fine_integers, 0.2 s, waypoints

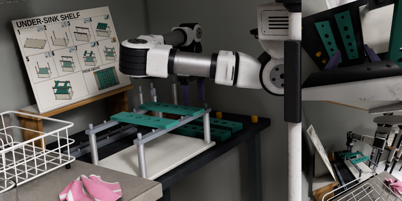R 631 -163 986, 0 0 -100, 0 100 0, 71. Base. Camera -320 1098 1406, 65 -72 -25, -75 -65 -9
63119,-16303,98633,43,-31392,-3,7100,0,0,0

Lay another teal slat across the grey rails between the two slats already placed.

63060,-17402,94208,39,-31414,56,7100,2,1,0
